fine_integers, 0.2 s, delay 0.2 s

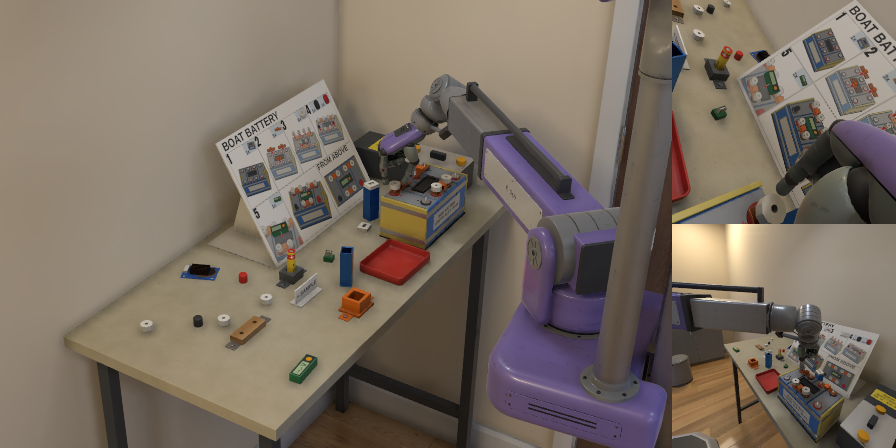R 569 -438 140, 0 -1 -100, 88 48 0, 10, tips 14 26 122, 16 68 123, 7 33 73, -8 28 67, -18 31 59. Base. Camera -219 1504 1245, 37 -78 -50, -90 -44 0
56893,-43793,13972,15981,26962,-106,953,1448,2586,12206,1553,6795,12252,703,3283,7304,-771,2845,6721,-1759,3121,5884,0,0,0

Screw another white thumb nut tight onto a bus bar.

56915,-43775,13751,3970,31170,-15,539,1548,3163,12200,1523,6670,12264,605,3614,8668,-884,3145,7767,-1766,3215,7112,-17,13,0
